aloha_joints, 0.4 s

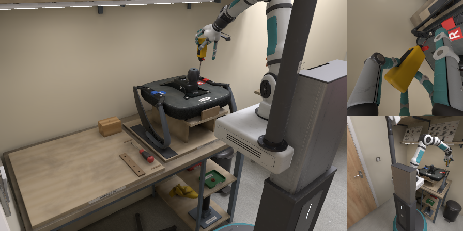R joints 23 16 99 35 29 -138, 711 -203 452, 68 1 -73, 1 100 2, 40, tips 0 -30 144, 96 -31 142, 17 21 146, -18 21 146, -89 -29 145. Torso joints 738. Base. Camera -426 854 791, 71 -54 -46, -60 -80 2
[0.405, 0.285, 1.723, 0.607, 0.504, -2.405, 0.25, 0.000, -0.030, 0.144, 0.096, -0.031, 0.142, 0.017, 0.021, 0.146, -0.018, 0.021, 0.146, -0.089, -0.029, 0.145, 0.738, 0.000, 0.000, 0.000]

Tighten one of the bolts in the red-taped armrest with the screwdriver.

[0.403, 0.295, 1.734, 0.626, 0.486, -2.426, 0.16, 0.000, 0.000, 0.127, 0.096, -0.031, 0.142, 0.018, -0.003, 0.135, -0.015, -0.004, 0.134, -0.090, -0.029, 0.145, 0.738, 0.000, 0.000, 0.000]
